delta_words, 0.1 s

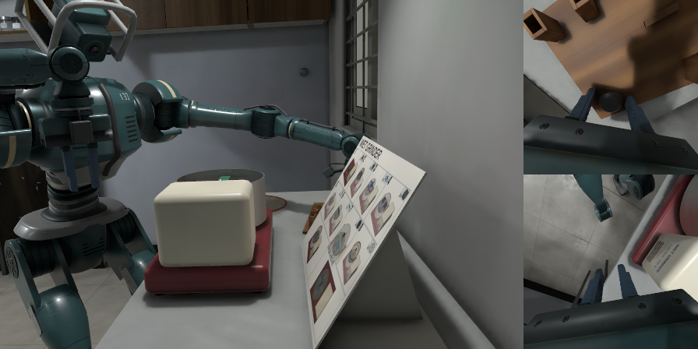R -331 150 719, 0 100 1, 80 -1 60, 26. L 238 359 1023, 1 100 -1, 80 0 60, 55. Base. Camera 379, -1 20 98, 100 5 0

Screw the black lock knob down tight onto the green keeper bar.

R right 0 L down 1 close 34 B500500500
